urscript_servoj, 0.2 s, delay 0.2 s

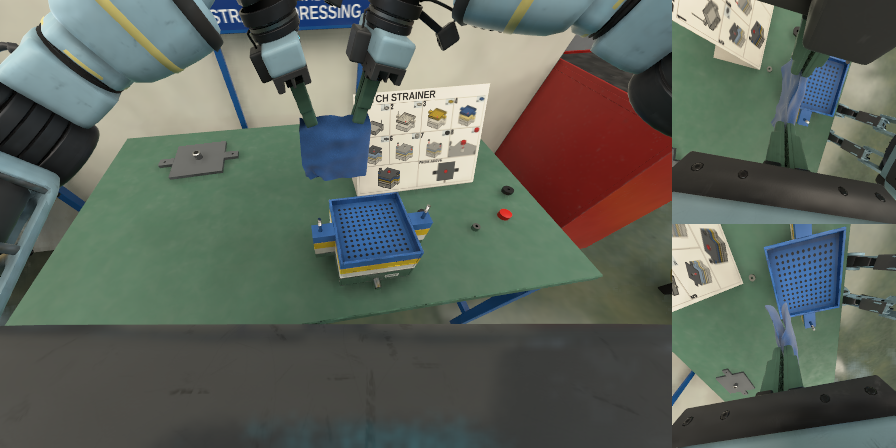R joints 128 18 -91 72 -65 89 136, 539 -42 358, -4 24 -97, -98 -18 0, 3. L joints 114 19 -67 82 94 -100 -14, 527 44 359, 5 -25 -97, -98 -19 -1, 2. Torso joints 460. Base. Head 0 54. Camera 152 -1 567, 58 0 -81, 0 -100 0
servoj([2.2417, 0.3079, -1.5965, 1.2616, -1.1269, 1.5536, 2.3776]) # right
rq_move(249) # right
servoj([1.9827, 0.3298, -1.1654, 1.4299, 1.6395, -1.7531, -0.2504]) # left
rq_move(250) # left
set_torso([0.460])
set_base([0.000, 0.000, 0.0000])
set_head([-0.0017, 0.9505])

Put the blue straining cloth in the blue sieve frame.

servoj([2.2414, 0.3038, -1.5973, 1.2564, -1.1273, 1.5546, 2.3770]) # right
rq_move(255) # right
servoj([1.9816, 0.3315, -1.1650, 1.4286, 1.6397, -1.7528, -0.2539]) # left
rq_move(255) # left
set_base([-0.011, -0.030, -0.0199])
set_head([-0.0029, 0.9500])
